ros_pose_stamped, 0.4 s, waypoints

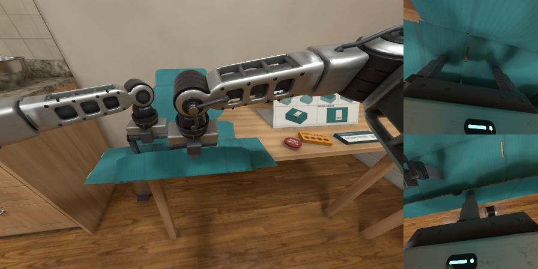R 410 -22 840, 28 0 -96, -1 -100 0, 0. L 486 108 795, 1 0 -100, 0 -100 0, 109. Base. Head -7 36. Camera 125 -11 1120, 80 -10 -59, -12 -99 0
right_pose: {position: {x: 0.4102, y: -0.0215, z: 0.8400}, orientation: {x: 0.990, y: -0.006, z: 0.139, w: 0.000}}
right_gripper: {position: 0.0000}
left_pose: {position: {x: 0.4858, y: 0.1076, z: 0.7949}, orientation: {x: -1.000, y: 0.002, z: -0.005, w: 0.000}}
left_gripper: {position: 0.1090}
base: {forward: 0.0000, left: 0.0000, turn_left: 0.000}
head: {pan: -0.122, tilt: 0.632}

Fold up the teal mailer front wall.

right_pose: {position: {x: 0.3859, y: -0.0299, z: 0.8474}, orientation: {x: 0.989, y: -0.006, z: 0.147, w: 0.001}}
left_pose: {position: {x: 0.4851, y: 0.1078, z: 0.7861}, orientation: {x: -1.000, y: 0.008, z: -0.001, w: 0.001}}
left_gripper: {position: 0.1098}
base: {forward: 0.0001, left: 0.0001, turn_left: 0.000}
head: {pan: -0.119, tilt: 0.631}
